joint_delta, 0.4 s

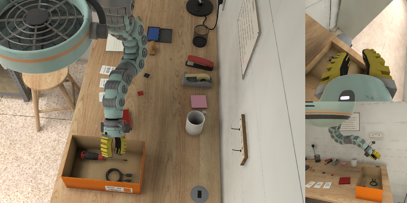R joints 93 -11 -12 34 2 -19 -76, 260 -295 267, 7 -74 -66, -65 -54 54, 32. Torso joints 814. Camera 434 -828 1363, -4 58 -82, 100 9 1

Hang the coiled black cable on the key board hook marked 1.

R491500496504492495504498 T459
